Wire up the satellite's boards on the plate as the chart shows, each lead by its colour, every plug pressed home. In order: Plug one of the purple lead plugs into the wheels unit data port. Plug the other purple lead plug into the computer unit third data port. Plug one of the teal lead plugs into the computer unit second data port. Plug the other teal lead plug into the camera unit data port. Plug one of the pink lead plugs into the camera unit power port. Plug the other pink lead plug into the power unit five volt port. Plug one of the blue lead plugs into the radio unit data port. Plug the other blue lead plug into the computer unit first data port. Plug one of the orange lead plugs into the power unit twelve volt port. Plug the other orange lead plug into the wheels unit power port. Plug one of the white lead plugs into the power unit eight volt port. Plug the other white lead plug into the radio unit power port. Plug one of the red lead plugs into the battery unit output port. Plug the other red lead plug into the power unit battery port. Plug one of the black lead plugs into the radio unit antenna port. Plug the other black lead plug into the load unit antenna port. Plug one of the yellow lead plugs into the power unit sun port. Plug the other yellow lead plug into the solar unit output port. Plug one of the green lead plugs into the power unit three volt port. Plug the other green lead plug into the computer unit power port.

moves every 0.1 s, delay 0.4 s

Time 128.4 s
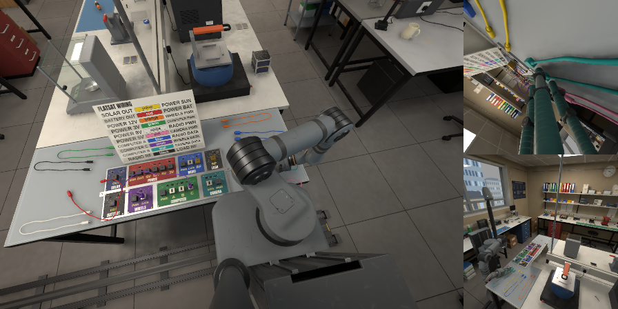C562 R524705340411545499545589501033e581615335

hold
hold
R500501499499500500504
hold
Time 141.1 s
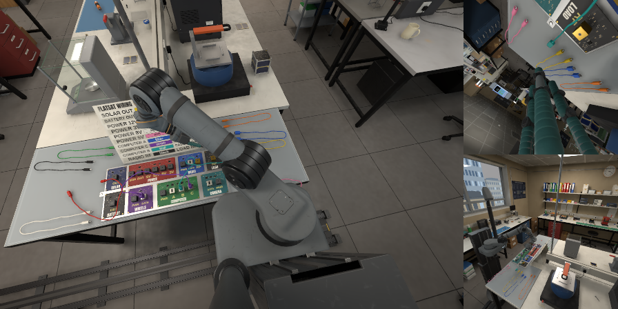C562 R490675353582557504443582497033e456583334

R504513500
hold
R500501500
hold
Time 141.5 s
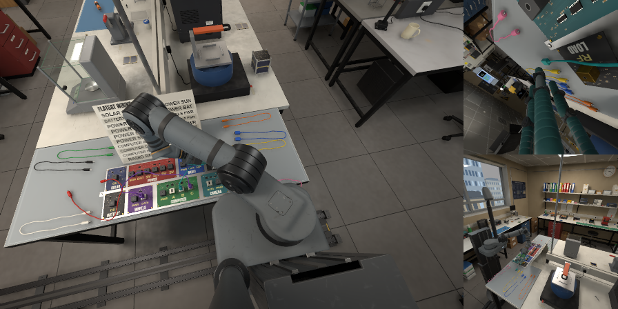C562 R497693348582554518447584489033e448597329

R500500500
R510504503499501502500
R521508506499501504500
R526510507499501505500
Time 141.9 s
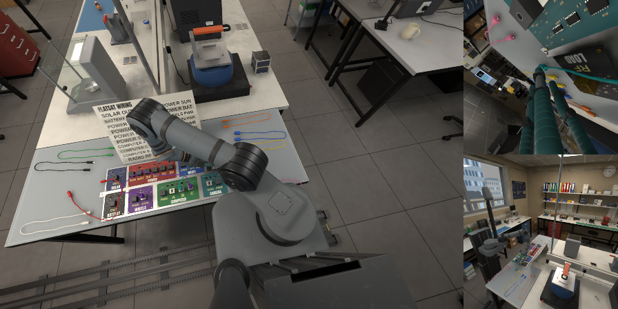C562 R497698348582554518447584488033e448600329

R523511506499501504500
R515511504499501503500
R508510502
R503508501500500501500
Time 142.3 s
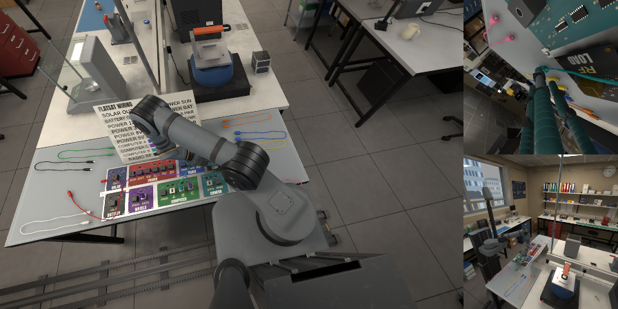C562 R502699349580557517445582488033e451600333

R500506500
R500504500
hold
hold
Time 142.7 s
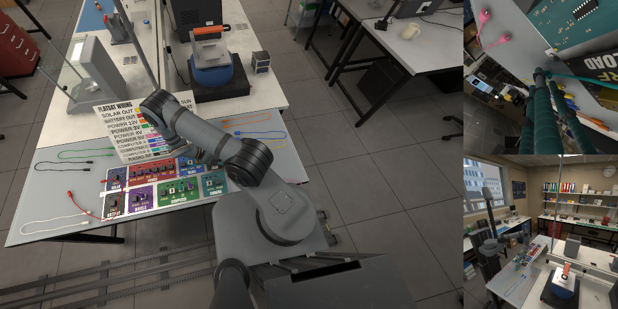C562 R509704351578561516441580488033e454601338

R500502500500500500483
hold
hold
hold
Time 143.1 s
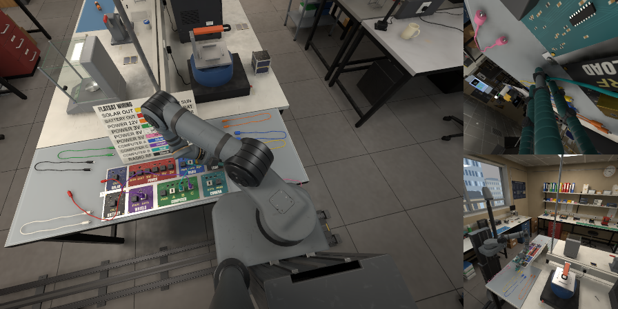C562 R509706351578561516440579488033e454602339

hold
hold
hold
R500500500500500500504
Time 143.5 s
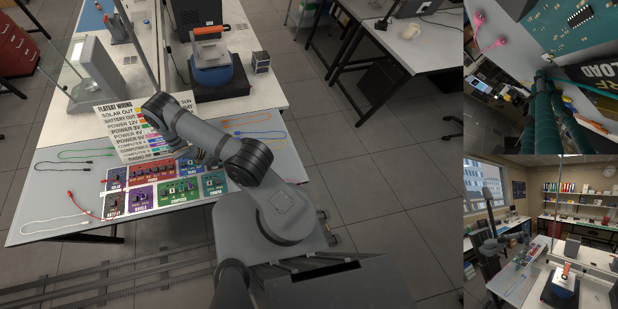C562 R509706351578561516440579488022e454603338

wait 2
R500491500500501500500
R499480501500503501500
R498469503500508502500
R498461505499513502500
R497456508499519503500
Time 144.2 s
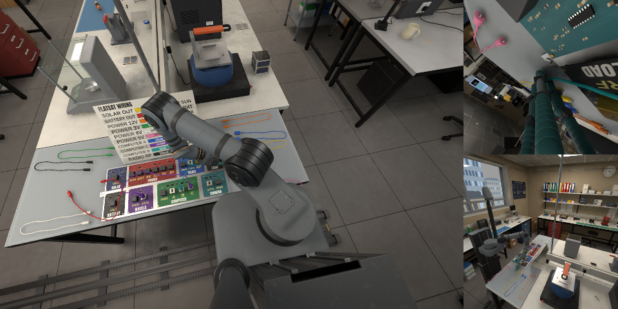C562 R509706351578561516440579488021e454603339

R496455510500524504500
R495458509501527505500
R495463509501528505500
R495467509501528505500
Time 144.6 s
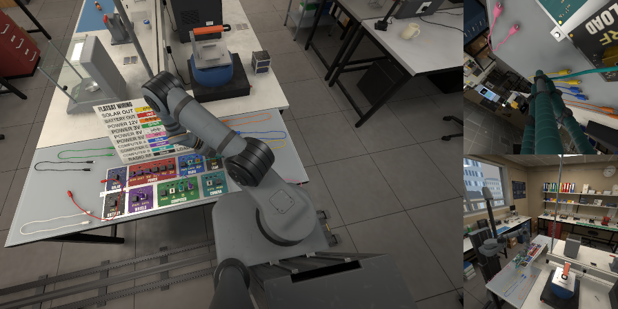C562 R508691353577564504436577496021e460589342

R495469509502527505500
R494472508503527505500
R494474507504527505500
R494477506505527505500
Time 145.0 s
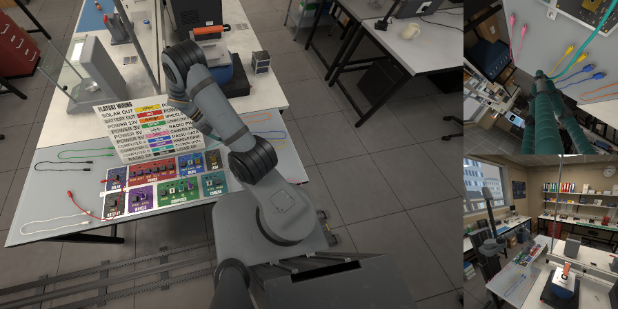C562 R506674357566571476433571524021e476574349

R493479505505527505500
R492481505506527505500
R493483505507526505500
R493486504507526504500
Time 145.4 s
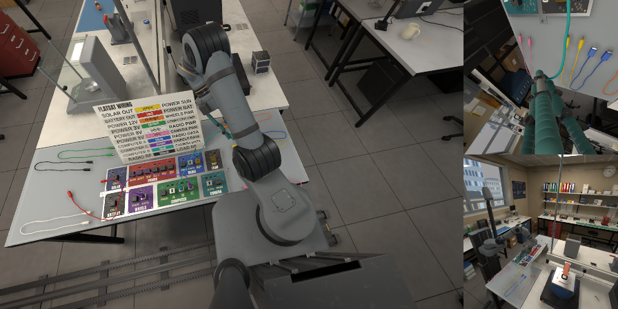C562 R503661360547578458443563553021e490566354

R492488504508526503500
R491489504509526502500
R491491503509526502500e512485481
R491493502509526501500
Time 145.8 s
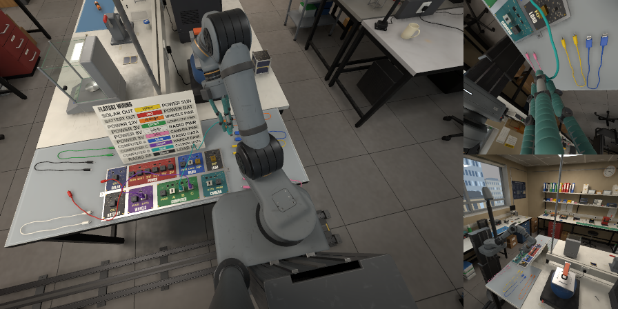C562 R500653362522585452464553577021e502559353

R491494501510526500500
R491494500510525498500
R491494499510525498500
R490495498510524497500
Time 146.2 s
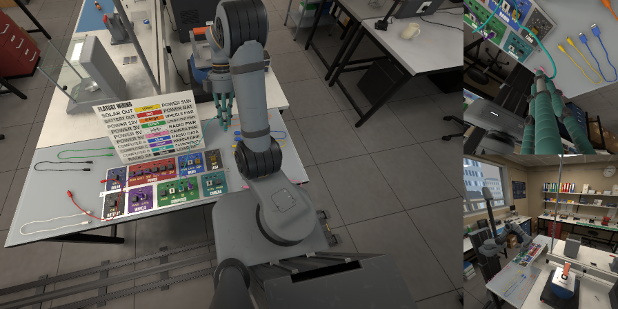C562 R496649364501591459497541591021e509552347

R489496497510524495500
R489497495511524494500
R488497493511524493500
R488498490511524491500
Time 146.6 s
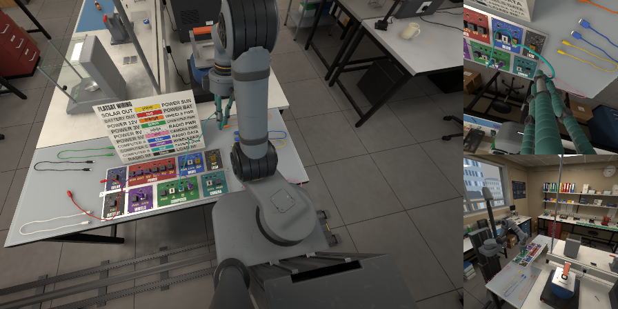C562 R492646364490596476533526590021e512545335

R487500486510523489500
R486503481510522487500
R485506475511521485500
R484511464512518482500
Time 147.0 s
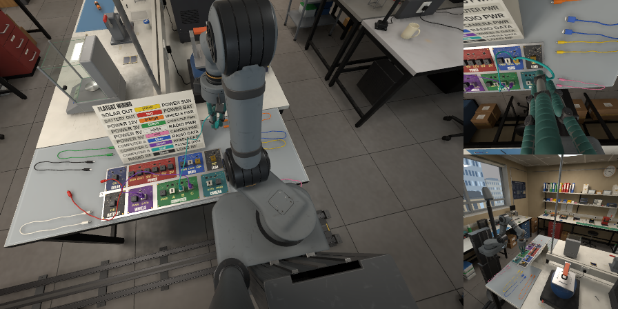C562 R488645361493600495566508575021e508541320

R484515454511515480500
R484517448510513480500
R487520445509513481500
R491527448506513484500
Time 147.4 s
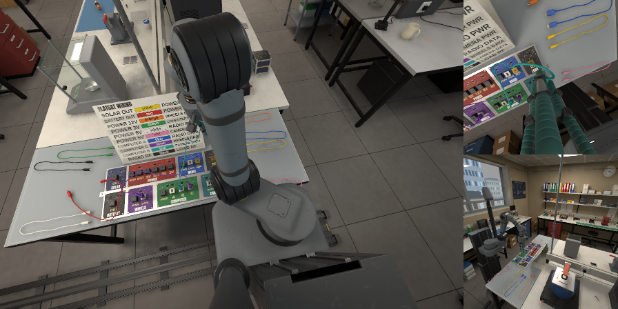C562 R482647351514599510585483549021e498540305

R495535455504512489500
R498547471502508495500
R500557485500505499500
R501555493
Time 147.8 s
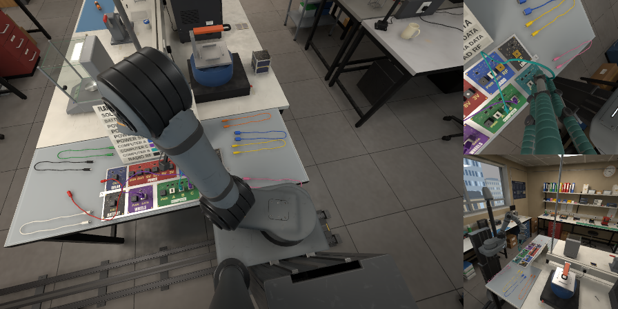C562 R476656329544588518584453527021e478545295

R500546497499501501500
R499534499
R499524499
R500513500
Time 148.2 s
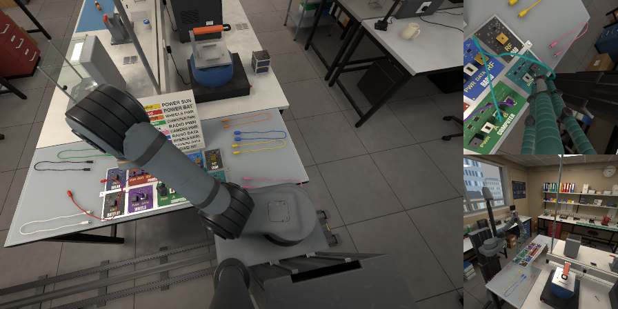C562 R475677318554583515581444517021e457559296

hold
hold
hold
hold
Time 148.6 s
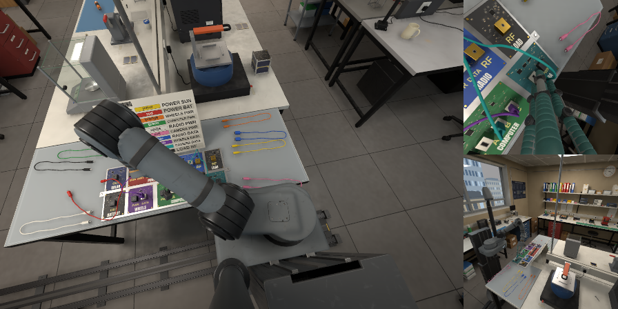C562 R475691317554583515581444517021e448572300

R498502501500500500490
R498504501501501500500
R499505501
R500504500
R500504500
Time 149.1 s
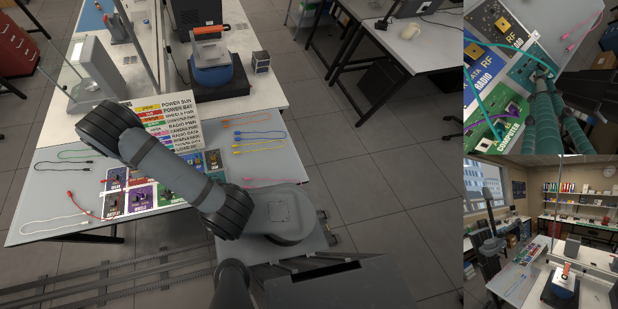C562 R475691317553584515582445517021e448573301

R499505500e502503497
R499505500e501503498
R499505500
R499506501
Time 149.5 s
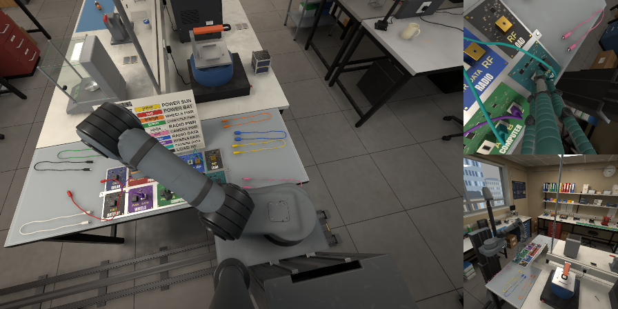C562 R475693318553583515582445516021e447575301

R499507501
R499508500
R499508500
R499506500
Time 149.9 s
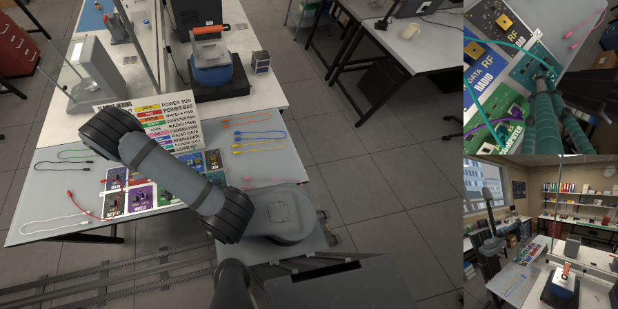C562 R474695318554583515582444515021e446576301

hold
hold
hold
hold
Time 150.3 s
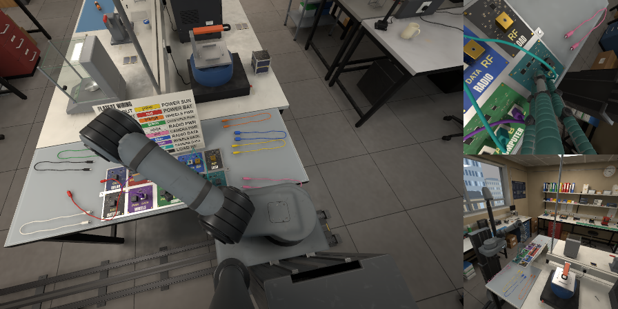C562 R474696318554583515581444515021e445578301

R499502500
R500499500
hold
R500499500500500501500
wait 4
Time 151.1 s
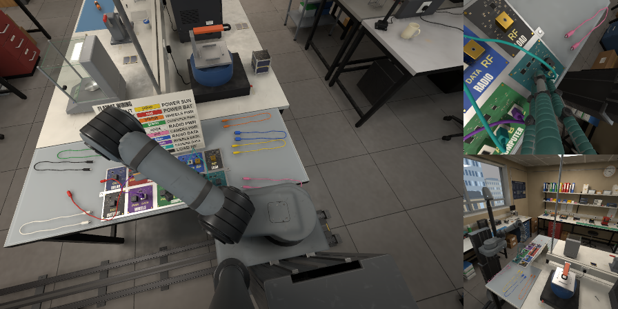C562 R475696318553583515582445516021e446577301

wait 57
R500499500500500500510
R499499500500500500506
hold
hold
R500498500
